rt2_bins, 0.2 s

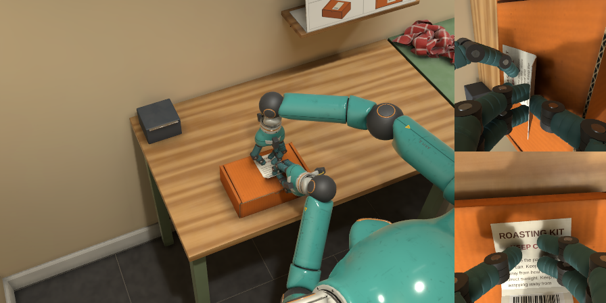R 591 -34 94, 1 1 -100, -13 -99 -1, 13, tips 0 -16 145, 12 14 146, -12 14 146. L 519 -29 105, 78 0 -62, -62 8 -78, 0, tips 0 6 144, 12 -6 145, -12 -5 146. Base. Camera -256 555 1364, 57 -30 -77, -49 -87 -2

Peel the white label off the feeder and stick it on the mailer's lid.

0 128 128 128 128 128 128 226 128 128 128 128 128 128 128 128 128 130 128 131 128 128 128 255 128 141 134 128 118 133 128 117 134 128 128 128
